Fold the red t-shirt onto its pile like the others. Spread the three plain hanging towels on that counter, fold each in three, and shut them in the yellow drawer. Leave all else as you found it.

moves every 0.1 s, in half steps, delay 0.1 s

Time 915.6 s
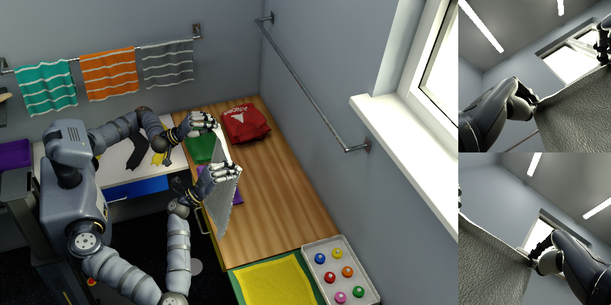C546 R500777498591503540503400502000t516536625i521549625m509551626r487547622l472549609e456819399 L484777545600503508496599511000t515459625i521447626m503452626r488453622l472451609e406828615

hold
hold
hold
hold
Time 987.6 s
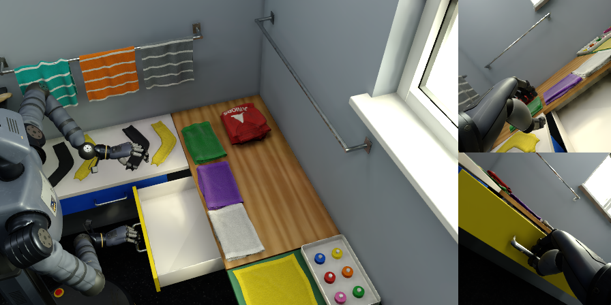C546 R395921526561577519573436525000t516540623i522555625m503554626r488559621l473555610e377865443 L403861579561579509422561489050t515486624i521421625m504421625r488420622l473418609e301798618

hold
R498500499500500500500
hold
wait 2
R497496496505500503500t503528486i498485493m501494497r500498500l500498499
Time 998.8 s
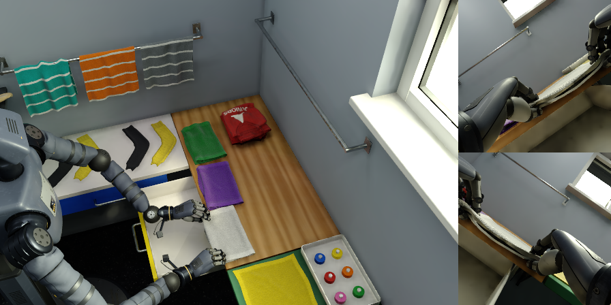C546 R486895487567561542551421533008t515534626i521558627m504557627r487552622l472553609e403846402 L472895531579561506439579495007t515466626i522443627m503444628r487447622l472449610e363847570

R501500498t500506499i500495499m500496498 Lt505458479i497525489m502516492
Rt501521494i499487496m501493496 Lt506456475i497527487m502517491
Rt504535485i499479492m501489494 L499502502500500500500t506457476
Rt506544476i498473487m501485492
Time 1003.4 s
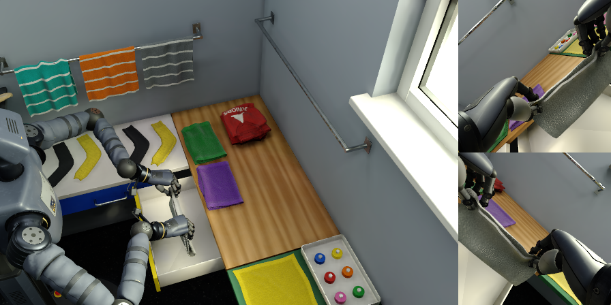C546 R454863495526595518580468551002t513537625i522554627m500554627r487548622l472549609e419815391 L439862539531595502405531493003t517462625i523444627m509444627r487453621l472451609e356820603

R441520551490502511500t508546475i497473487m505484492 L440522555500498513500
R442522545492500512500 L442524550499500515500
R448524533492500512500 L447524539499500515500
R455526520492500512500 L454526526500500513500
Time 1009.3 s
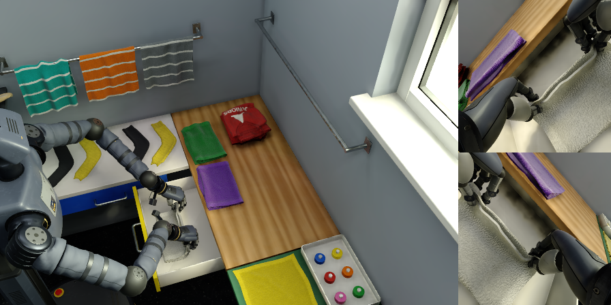C546 R453916516499600499585501553002t513536626i522553626m501553627r487548622l472549609e419836430 L439916560498600500400498492002t517462625i522444627m509444627r487453621l472451609e356829597

R525522508498500504500 L524524510501500503500
R522520504 L521522508501500503500
R518516504497500501500 L519516507501500503500
R512512504497500501500 L513512506501500503500
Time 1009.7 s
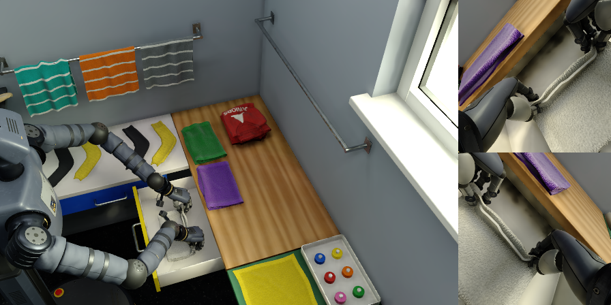C546 R458921518496600498584504553002t513536626i521553626m501553627r487548622l472549609e419836436 L444922561496600500400496492002t517462625i522444627m509444627r487453621l472451610e361831593

R508506502 L507506504
Le507494499
hold
hold
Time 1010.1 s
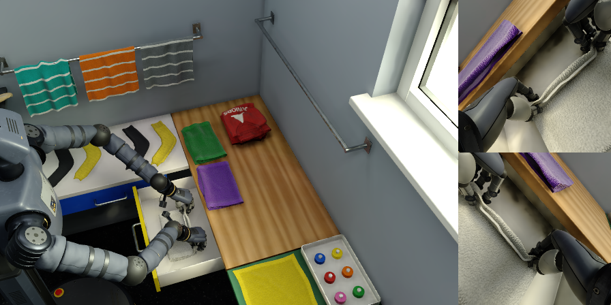C546 R460923518496600497584505553002t513536626i521553626m501553627r487548622l472549609e418836439 L446923562495600500400495492002t517462625i522444627m509444627r487453621l472451609e363831591

R504498500t508546475 L501500503t503458476i497525488m495515492
R506498501t506533485i498485493m503492495r499507501l498507501 L504498504t501471486i498515494m495509495r500493501l498494501
R508496502t503505497i500507500m503510499r499517501l498518502 L507496504t499499497i499495499m497492498r499483502l498481501
R509492500501500498500t502483499i500522499m502519499r499525500l499524501e508490502 L507494504t499519500i500482499m501477500r500473501l500474500
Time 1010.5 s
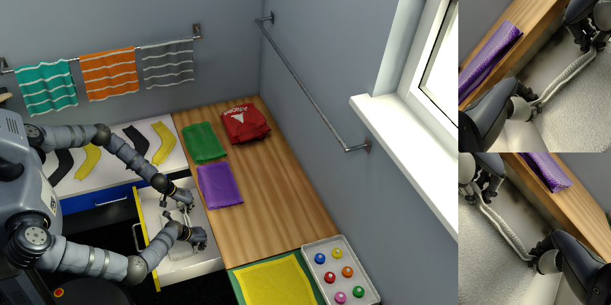C546 R461923519496600497584505553003t512536626i521553626m501553627r487549622l472550609e418836439 L446923562495600500400495492002t516461625i521443627m503445627r487451622l472449610e363830591

R508488502t503478499i500520499m501520499r501517500l502522499 L505490503501500498500t498524500i499482499m501480499r501482499l502478499
R505486503503500499500t501478500i500518498m502516499r502510499 L504486500499500497500t499522500i499484498m500487499
R501484503504500497500t500492499i500507499m501507499r501507499l501506499 L503484499500500496500t500509500i500494499m500497499r501494499l501495499
R500480500504500493500t500499500i500501500 L500480500500500491500t500501500i500499500
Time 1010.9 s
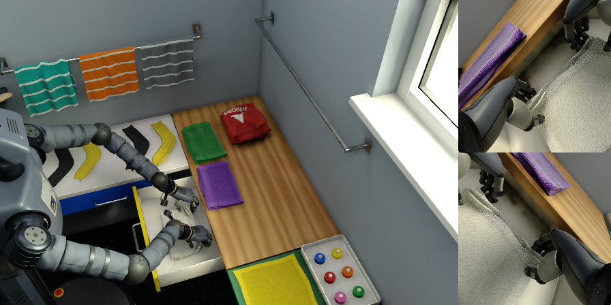C546 R462921519497600498584504553044t515517624i521576625m503576626r487572622l472577610e419835439 L448921563496600500400496492044t515482624i521424626m504424626r488427622l472422610e364829591

R500476500504500493500t500502500m500499500r500503500 L498476499500500491500r500497500
R498472499505500494500 L498472499500500491500
R495466497507500490500 L494470499501500489500
R491466496508500488500 L490466497502500487500
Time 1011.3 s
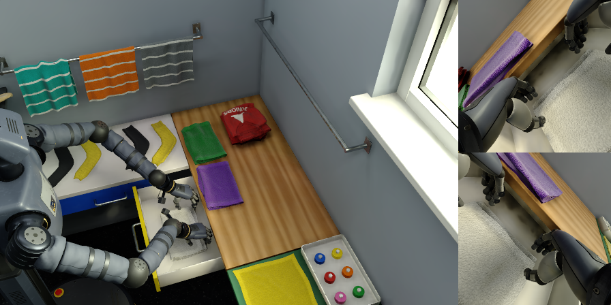C546 R463916519502600501585498553046t515516624i521577625m504577625r488577622l472579609e420834435 L448916563503600500400503492046t515484624i521423626m504423625r488423622l472421609e360829594

R486464493508498488500 L486464497501500485500
R484464492507498490500 L484462497500500487500
R484466492504500491500 L481466497501500489500
R486472493504500493500e502496479 L486472497502500492500
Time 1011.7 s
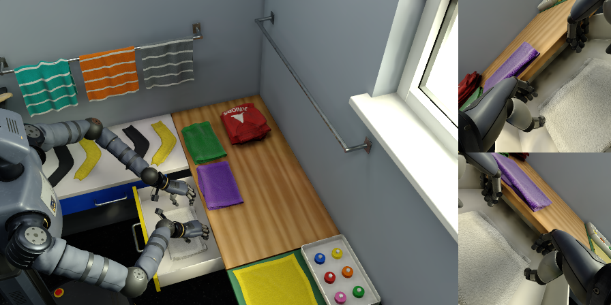C546 R460908518511599507583487554045t515517624i521577625m504577625r488577622l472579609e420834427 L445908562513599501401513492045t515484624i521423626m504423625r488423622l472421609e353829599

R491484496503500495500e502496487 L490486497500500496500
hold
hold
hold
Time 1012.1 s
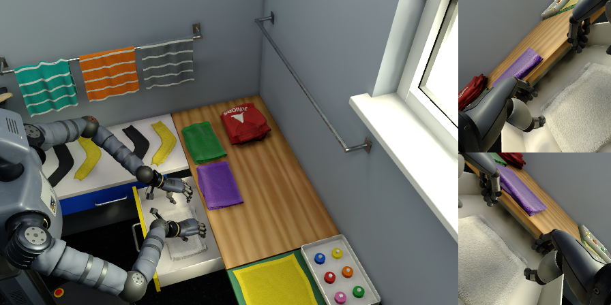C546 R458903517515598509583483553045t515517624i521577625m504577625r488577622l472579609e420834423 L443904562517599501402517492045t515484624i521423626m504423625r488423622l472421609e349829601

R498492504503500499500t500496500i500504500m500504500r500504500l500505500 L498490504501500498500t500504500i500496500m500496500r500496500l500496500
R496480507504500497500t500487500i500513500m500513500r500513500l500512499 L496478507501500494500t500512500i500488500m500488500r500487500l501491500e492488512
R497474510503500495500t500483500i500517500m500517500r500516500l500514498 L497472510501500494500t500516500i500484500m500483500r500483500l500487498
R496472513504500493500i500512500r500512500 L496472513499500493500
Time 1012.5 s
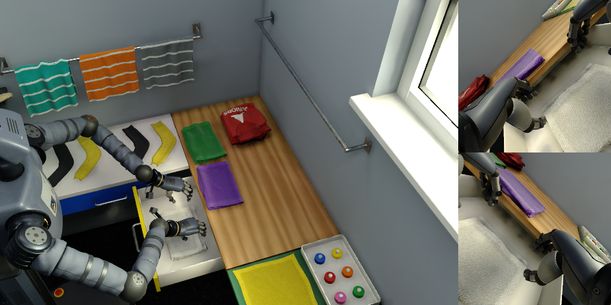C546 R458902518516598510583481553055t515512624i521582626m504582625r488583622l472586609e420834423 L443902563519598502402519492055t515488625i521418626m504418625r488417622l472415609e348828602

R495470520506500492500t500494500l500504498 L495470520500500491500m500494500
R493468523506500492500l500502499 L493470523501502489500
R494470526506502492500 L494468526502502487500t500501500i500499500
R493472532507500490500 L494472530501500489500
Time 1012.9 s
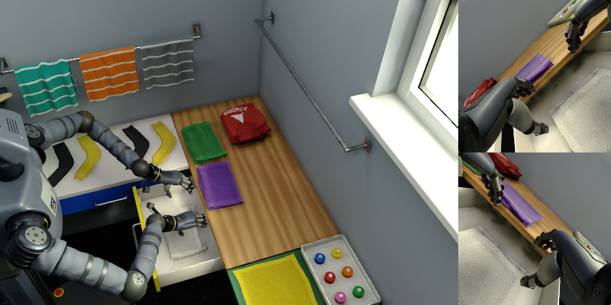C546 R457895522522597514582474552080t515499624i521594626m504594625r488595622l472595607e420834424 L442895567526597502404526493079t515500625i521406626m504406625r488405622l472407607e344825606

R498476537507500490500e501502525 L499476538500500487500
R506478543508500488500e502500532 L505478545500500487500
R514480549506500487500 L512482553502500487500
R518484554506500487500 L519484556502500487500
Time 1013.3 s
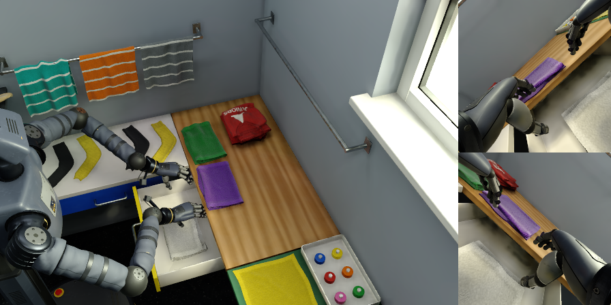C546 R457889530529594519579465550080t515499624i521594626m504594625r488595622l472596607e420834429 L443889575535594503407535493080t515501625i521406626m504406626r488405622l472407607e337823609

R523486554507500490500 L522486555502500487500
R524488552506500492500 L523488554501500489500
R522490546506500492500 L521492548500500491500
R519494538504500493500 L518496540500500491500
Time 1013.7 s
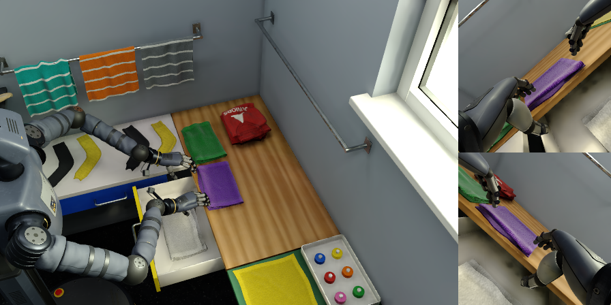C546 R462886542536590523576457548080t515499624i521594626m504594625r488595622l472596607e419835440 L447886587543590504410543494080t515501625i521406626m504406626r488405622l472407607e335823610

R510498521502500496500 L511498523
R504498506
hold
L499498497
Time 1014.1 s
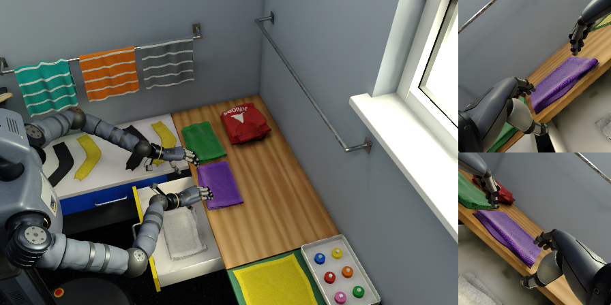C546 R465885548539589525575454547080t515499624i521594626m504594625r488595622l472596607e418835445 L450885593547588503412547494080t515501625i521406626m504406626r488405622l472407607e334824609

hold
hold
R504506502501500498500 L510508503
R510514503 L521514503
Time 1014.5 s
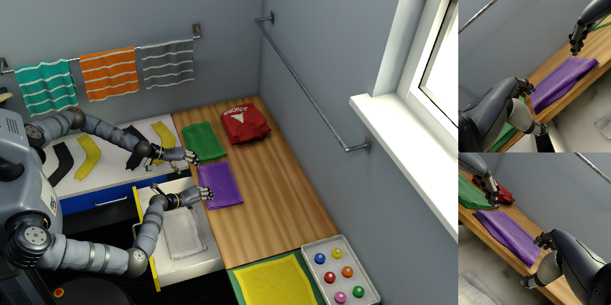C546 R465885548539589525575454547080t515499624i521594626m504594625r488595622l472596607e418835445 L450885593547588503412547494080t515501625i521406626m504406626r488405622l472407607e334824609

R513520504e498498513 L530518503
R515522505501500498500 L530522506501498498500
R513522506 L526524506
R510526503501500498500 L521526503499500497500
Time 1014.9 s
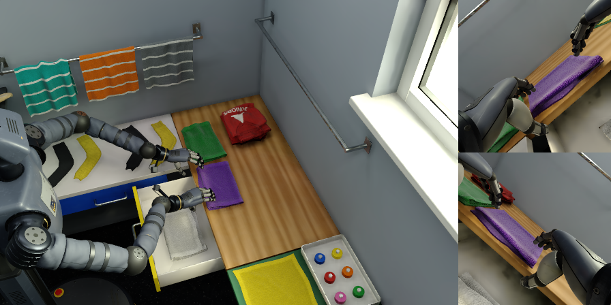C546 R468889549540588526574452547080t515499624i521594626m504594625r488595622l472596607e417836448 L456889594547588504412547493080t515501625i521406626m504406626r488405622l472407607e339828606

R506526501 L513526502
R500526500501500498500 L504526500
R500524500 L502522501
R500520500 L501520498
